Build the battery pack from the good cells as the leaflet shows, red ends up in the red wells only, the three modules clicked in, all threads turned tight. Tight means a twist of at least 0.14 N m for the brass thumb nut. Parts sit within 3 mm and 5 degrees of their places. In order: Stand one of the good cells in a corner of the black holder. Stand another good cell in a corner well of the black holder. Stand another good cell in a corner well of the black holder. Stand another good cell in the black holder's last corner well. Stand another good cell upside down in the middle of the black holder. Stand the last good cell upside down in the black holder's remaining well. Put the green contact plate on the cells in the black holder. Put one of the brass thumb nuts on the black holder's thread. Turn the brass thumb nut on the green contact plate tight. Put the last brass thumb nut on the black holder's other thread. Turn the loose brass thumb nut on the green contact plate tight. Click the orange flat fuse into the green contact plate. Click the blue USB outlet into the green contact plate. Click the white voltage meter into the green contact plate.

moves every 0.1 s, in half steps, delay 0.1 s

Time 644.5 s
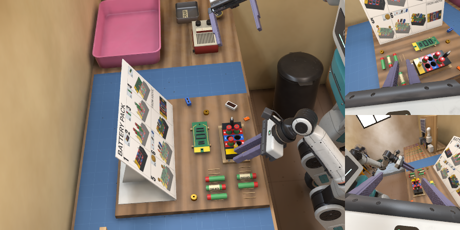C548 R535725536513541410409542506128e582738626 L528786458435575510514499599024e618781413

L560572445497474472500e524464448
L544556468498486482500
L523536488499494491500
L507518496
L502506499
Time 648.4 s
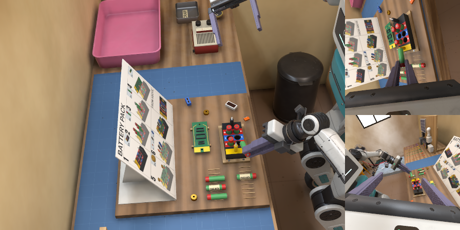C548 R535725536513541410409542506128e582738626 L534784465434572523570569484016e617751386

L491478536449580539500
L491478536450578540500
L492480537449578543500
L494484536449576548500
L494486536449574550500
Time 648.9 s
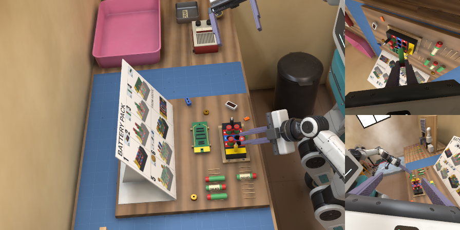C548 R535725536513541410409542506128e582738626 L532779475433561541504558419016e616743383

L494490536450570552500
L495496534454566552500
L496506528463556546500
L498518520473540536500
L498526513483524522500
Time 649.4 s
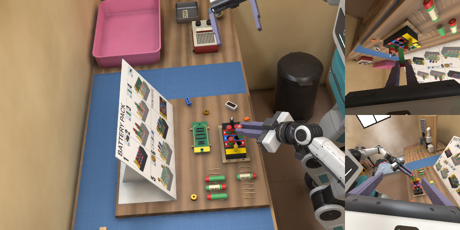C548 R535725536513541410409542506128e582738626 L531778484436551557438509422016e615739382

L500532507494510509500
L501528502
L500520500500500500500
L500510500
L500504500
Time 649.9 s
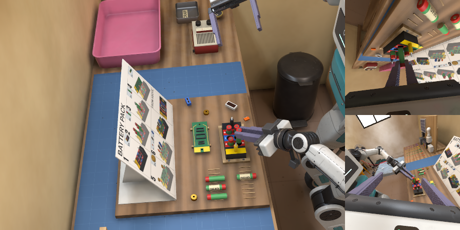C548 R535725536513541410409542506128e582738626 L530785485437550559432500427016e615742383

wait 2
L499502498498500501500
L499508498
L500516500498500501500
L500524500498500501500
L500532500
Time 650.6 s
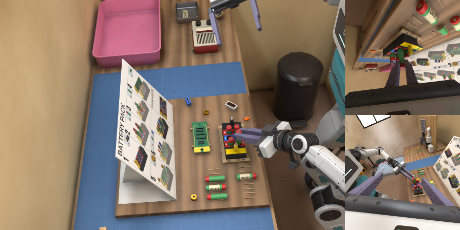C548 R535725536513541410409542506128e582738626 L530787485437550559432499427016e615743384

L500534500
L500528500
L500518500
L500508500
hold
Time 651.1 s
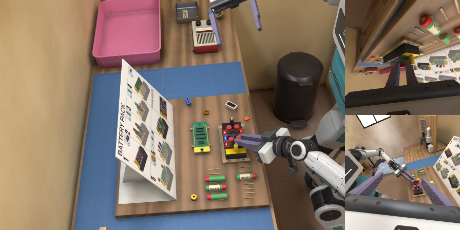C548 R535725536513541410409542506128e582738626 L530795485437550559432498427016e615747385

hold
L500500500500500500510
L500500500500500500507
hold
hold
hold
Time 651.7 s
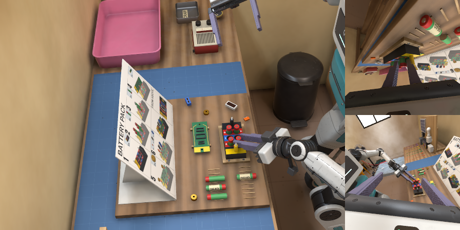C548 R535725536513541410409542506128e582738626 L530795485437551558432498427026e615747385

L502494499
L502484499
L500472500
L498462497
L491458482498492497500
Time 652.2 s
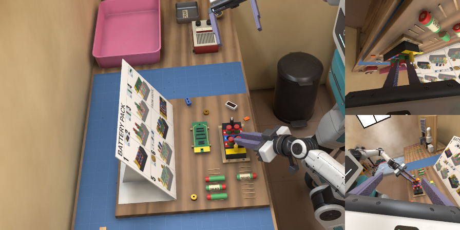C548 R535725536513541410409542506128e582738626 L530792485437550559432498427023e615745384

L483460461496480493500
L473474432494466490500
L465494404491456485500
L460514389491448482500
L458530382492444479500
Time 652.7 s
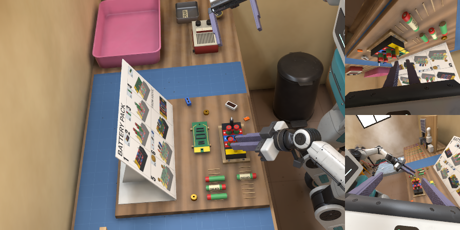C548 R535725536513541410409542506128e582738626 L525784470429559540451499413023e616740382

L461542388495446480500
L466550399496450482500
L474554420498460485500
L483548445498472489500
L493534469499484494500
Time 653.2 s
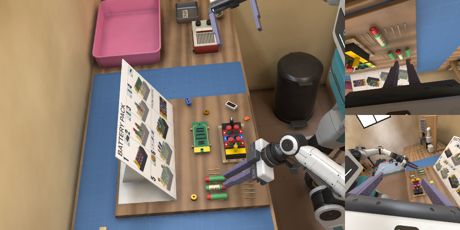C548 R535725536513541410409542506128e582738626 L515795442431572503496501400023e613743384

L496520490
hold
L500502500
hold
hold
L500504500
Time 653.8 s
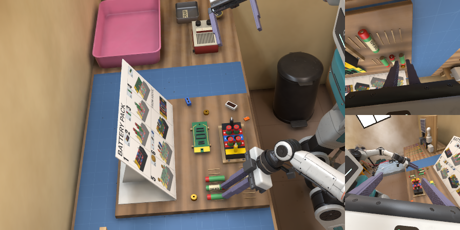C548 R535725536513541410409542506128e582738626 L514801438433574498503500400023e612745385

L500508500
L501514502500498500500
L501520502
L500522500
L500518500
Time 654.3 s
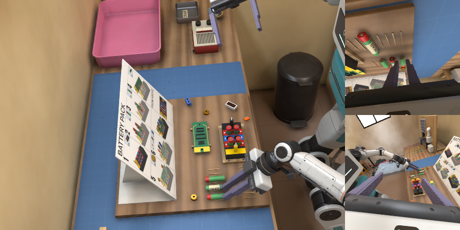C548 R535725536513541410409542506128e582738626 L514804438433574498504500400023e612746386

L500514500
L500510500
hold
hold
hold
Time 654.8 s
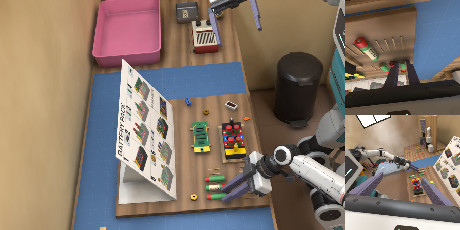C548 R535725536513541410409542506128e582738626 L514807438433574498504500400023e612747386

L500500500500500500476
hold
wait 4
L500496500
L500488500
L500472504504498500500
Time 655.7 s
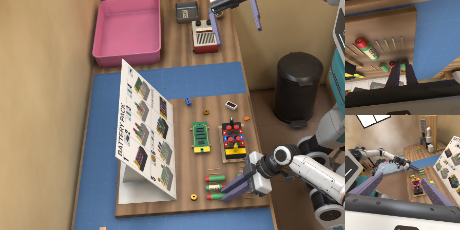C548 R535725536513541410409542506128e582738626 L514807438433574498504500400016e612747386

L501452513514494501500
L502432529532486499500
L504420549553478498500
L507420561567472491500
L509426572580468481500
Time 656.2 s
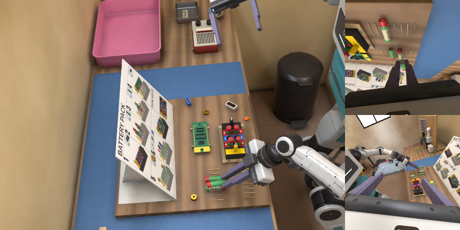C548 R535725536513541410409542506128e582738626 L515792444433574509514524404016e612743385

L510436581584466472500e491494501
L513446582583466463500
L513456579577466453500
L514466576571466444500
L517476577566466436500
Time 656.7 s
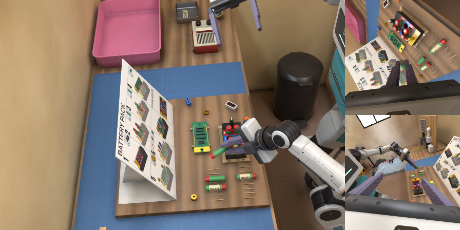C548 R535725536513541410409542506128e582738626 L518775465446572545556570455016e609743386

L518482576558468429500
L518496571548470426500
L517514567538472425500
L515530554526478435500
L511540538516486453500
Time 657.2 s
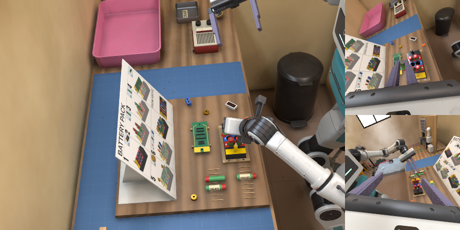C548 R535725536513541410409542506128e582738626 L522773485477568569596525507016e596751397

L506542522508492471500
L504538510503496489500
L500528500
L499518498
L500510500
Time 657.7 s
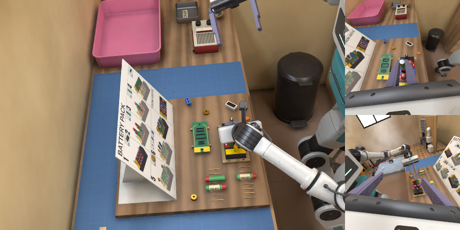C548 R535725536513541410409542506128e582738626 L524783491488567573599500516016e593755402

L500504500500500500500
hold
hold
L500502500
L499504498
L499510498
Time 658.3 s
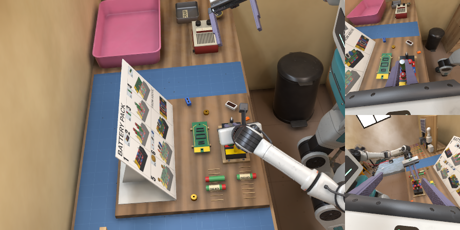C548 R535725536513541410409542506128e582738626 L524784491488567573599500516016e594756402

L499518498499500498500
L500524500
L500526500
L502522499
L502516499
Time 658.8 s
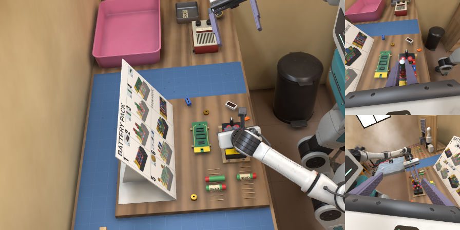C548 R535725536513541410409542506128e582738626 L524790491489567573599500516016e594757402

L499508498
hold
L500500500
hold
L500500500500500500510
L500500500500500500508
hold
